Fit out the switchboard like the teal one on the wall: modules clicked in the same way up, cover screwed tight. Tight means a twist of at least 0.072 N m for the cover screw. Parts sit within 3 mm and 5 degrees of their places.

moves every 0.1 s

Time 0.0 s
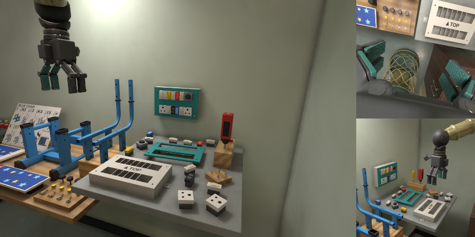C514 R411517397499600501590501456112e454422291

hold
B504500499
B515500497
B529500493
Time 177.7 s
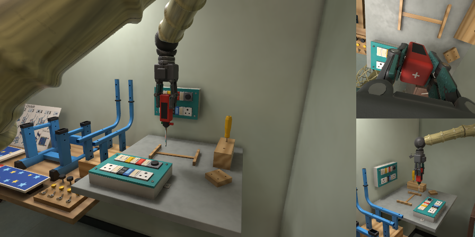C514 R491531434500600499593500464042e511447318

R560499505e515516496
R560499505e513516498
R560499506501501499500e511515500
R560499506e510515503
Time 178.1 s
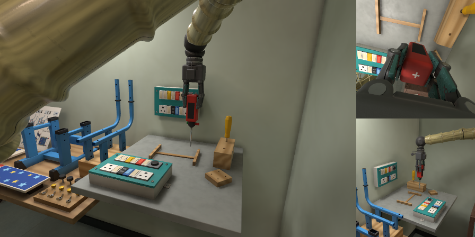C514 R518531436500600500593500464042e518454317

R560498506500501499500e509515506
R558499505e508515508
R555499505e507514510
R544501504
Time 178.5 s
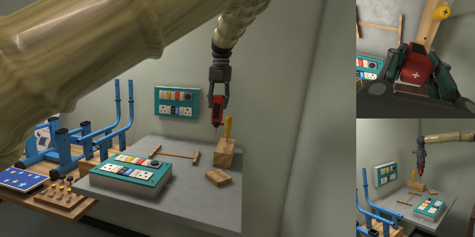C514 R543531438500600499593499463042e521461321

R530501503501501499500
R513500502
R502498501500500499500
hold
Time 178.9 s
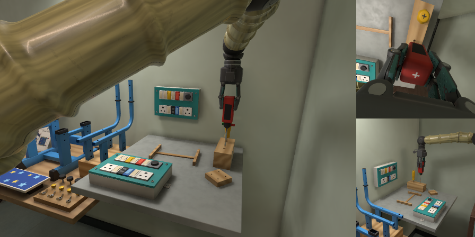C514 R552532439501600500592499462042e522463322

hold
hold
hold
hold
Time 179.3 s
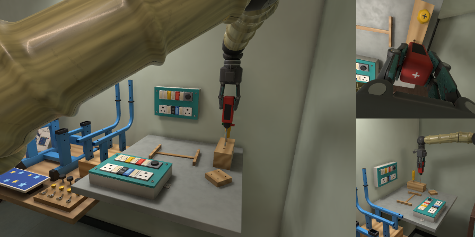C514 R552532439501600500593499462042e522463323

R498497500
hold
R499498500
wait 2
R499503501
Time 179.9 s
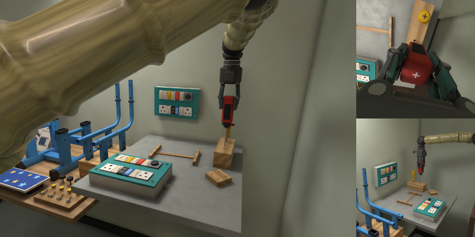C514 R551532439501600500593499462042e522463323

R499508501
R499515500
R499521500
R499527500e506511500
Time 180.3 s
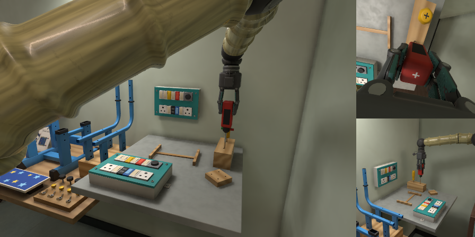C514 R551538439501600500593499462042e523465323

R499528500e507513500
R499522500
R499514500
R498507500
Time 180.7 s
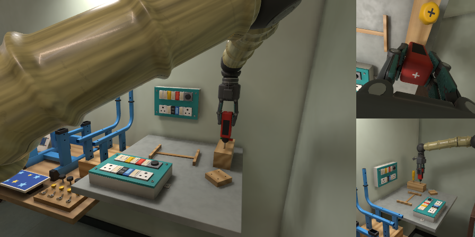C514 R551549439501600500593499462042e525469324

R498502500
R499499500
hold
hold
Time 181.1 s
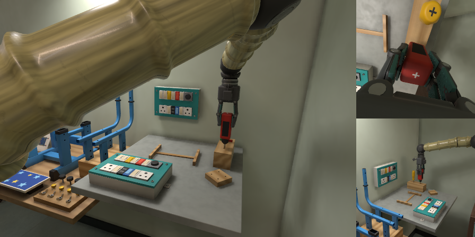C514 R551550439501600500593499462042e525469324

R499500500500500500518
hold
hold
hold
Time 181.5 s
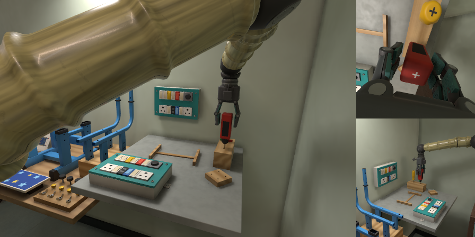C514 R551550439501600500593499462060e525469324

R499498500
R499494500
R499484500
R500471500
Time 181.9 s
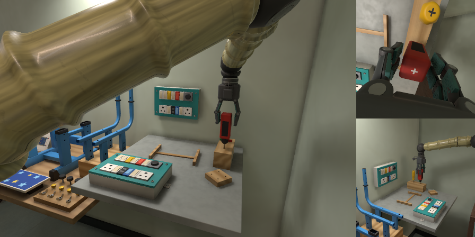C514 R551547439501600500593499462060e525468324

R499463500e495489497
R498463500e495490497
R491466494500500500520e495487490
R478468484e495483478
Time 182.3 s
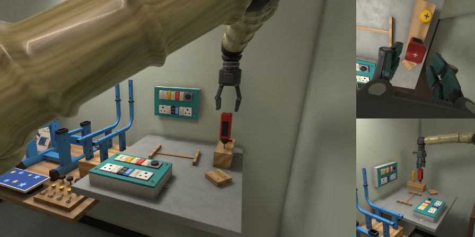C514 R550532438501600500593499462066e522463321

R464473474e497481467
R457481469501500501500e498483463
R460489472e499488466
R469494479500499501500e499493475
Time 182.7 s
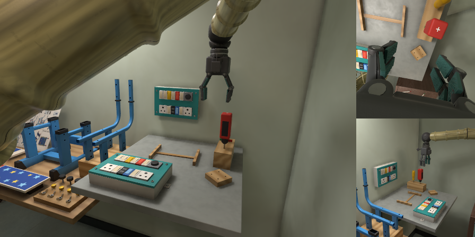C514 R534523427501600501593500462080e521456307

R481497487
R491499494
hold
hold
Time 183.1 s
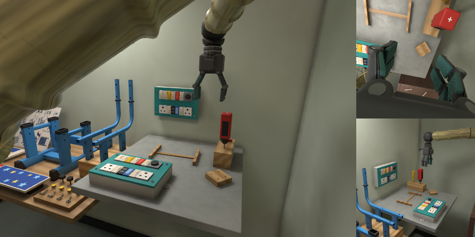C514 R529522423500600501593500463080e521454303

hold
hold
hold
hold
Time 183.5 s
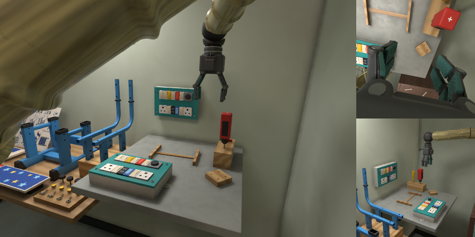C514 R529522423500600501593500463080e521454303

hold
hold
hold
hold
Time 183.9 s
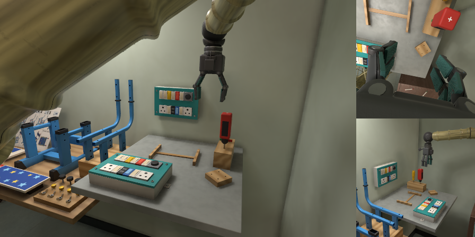C514 R529522423500600501593500463080e521454303

done
